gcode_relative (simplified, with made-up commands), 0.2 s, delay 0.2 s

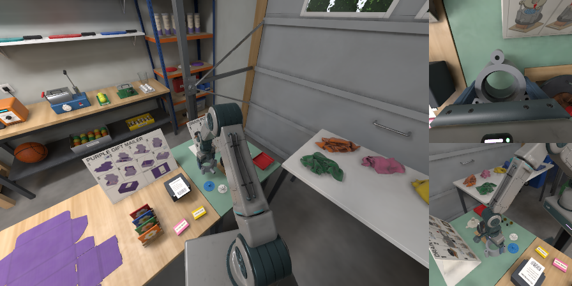R 605 77 85, -1 0 -100, 47 -88 0, 95. Base. Camera 6 135 821, 72 -13 -68, -18 -98 0

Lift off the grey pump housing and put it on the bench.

G91 G1 X-0.4 Y0.1 Z-13.1 A0.0 B0.0 C0.0 S85.4
